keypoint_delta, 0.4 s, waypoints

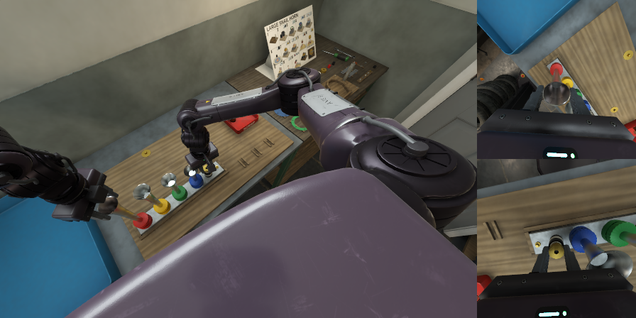R -130 655 334, -1 100 0, -81 0 -59, 28. L -353 489 133, 0 100 0, 0 0 100, 51. Camera 751, 0 87 50, 100 0 0

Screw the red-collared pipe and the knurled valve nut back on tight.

R504501502520501478474498511 L500501500528500506472500493
